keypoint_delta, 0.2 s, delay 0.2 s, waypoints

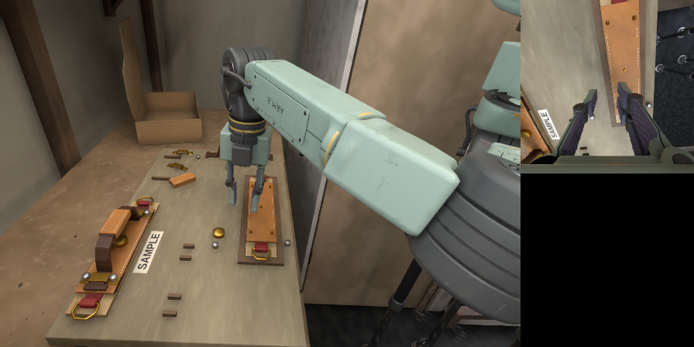R -11 349 460, 0 100 1, 99 0 -15, 33. Base. Camera 436, 3 53 84, 100 -6 0

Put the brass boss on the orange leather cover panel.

R466500472505500502494500493
